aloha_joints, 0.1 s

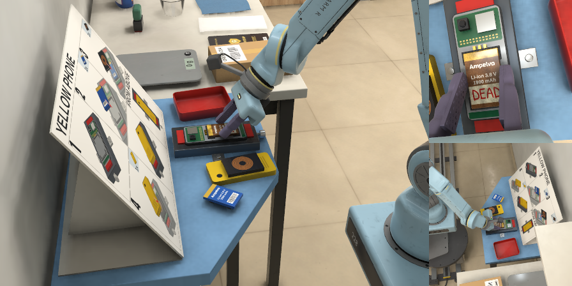R joints 60 13 20 135 83 26 48, 429 -221 42, 66 1 -75, 1 -100 0, 37. Torso joints 340. Camera 549 643 633, -9 -80 -60, -99 13 -2
[1.046, 0.229, 0.340, 2.362, 1.443, 0.453, 0.835, 0.51, 0.340]

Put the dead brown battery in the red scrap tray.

[1.045, 0.209, 0.334, 2.345, 1.363, 0.463, 0.918, 0.00, 0.340]
